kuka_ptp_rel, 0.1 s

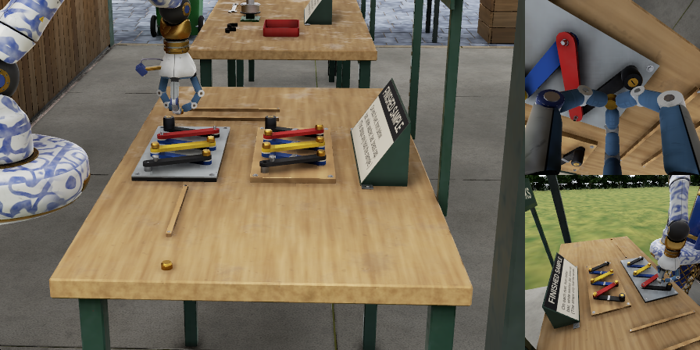R joints -35 35 20 96 -15 50 -27, 380 373 924, 1 1 -100, 4 100 1, 13, tips 0 -15 132, 11 7 132, -13 7 132. Torso joints 538. Base. Camera 666 -1667 1491, -4 94 -34, 100 4 0

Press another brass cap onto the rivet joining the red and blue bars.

PTP_REL {A1 1.36, A2 -2.04, A3 0.17, A4 3.84, A5 0.32, A6 -1.85, A7 -0.74}
GRIP(0.0)
